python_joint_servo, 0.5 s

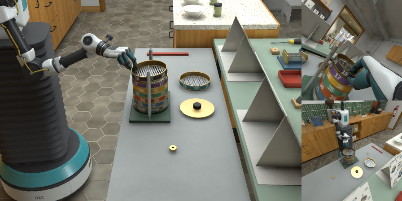R joints 15 10 100 -36 -50 46, 578 -378 187, 54 -32 -78, 63 -46 62, 0, tips 15 38 124, 23 53 126, 7 53 125, -10 43 56, -22 41 51. Torso joints 328. Base. Camera 532 -1734 878, 7 84 -54, 99 -10 -2
arm.servo_j([0.266, 0.174, 1.747, -0.632, -0.880, 0.809])
arm.gripper.move(0.000)
arm.move_thumb(0.015, 0.038, 0.124)
arm.move_index(0.023, 0.053, 0.126)
arm.move_middle(0.007, 0.053, 0.125)
arm.move_ring(-0.010, 0.043, 0.056)
arm.move_little(-0.022, 0.041, 0.051)
torso.move(0.328)
base.move(0.000, 0.000, 0.000)

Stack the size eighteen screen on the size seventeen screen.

arm.servo_j([0.326, 0.179, 1.759, -0.506, -1.019, 0.693])
arm.move_thumb(0.019, 0.056, 0.117)
arm.move_index(0.021, 0.044, 0.122)
arm.move_middle(0.006, 0.044, 0.119)
arm.move_ring(-0.011, 0.042, 0.056)
arm.move_little(-0.021, 0.041, 0.051)
